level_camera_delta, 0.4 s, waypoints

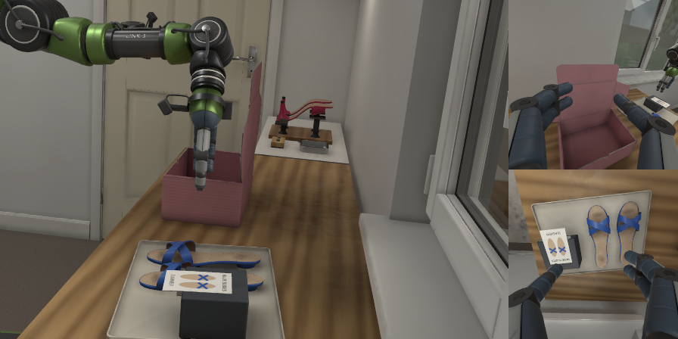R -68 316 1073, 0 100 1, -3 -1 100, 90, tips 0 -54 146, 12 53 147, -12 53 147. L -184 163 1680, 87 9 -48, -48 0 -88, 59, tips 0 39 145, 12 -38 146, -12 -38 146. Base. Camera 555, 2 27 96, 100 -9 0

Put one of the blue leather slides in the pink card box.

R501499501500500500501t500500500i500500500m500500500 L500500502t500500500i500500500m500500500 B488594494
